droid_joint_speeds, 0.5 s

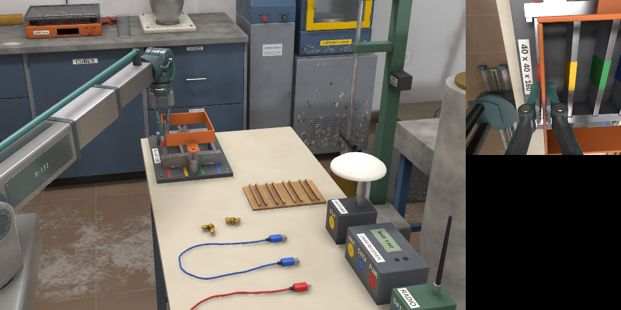R joints -59 94 189 184 -1 -94 -31, 484 713 101, 3 0 -100, 100 0 3, 4. Torso joints 624. Base. Camera 341 -971 804, 19 88 -43, 98 -21 0

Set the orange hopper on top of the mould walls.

[0.00, -0.05, -0.002, -0.002, 0.00, 0.05, 0.00, 1.00, 0.000, 0.000, 0.000, 0.000]
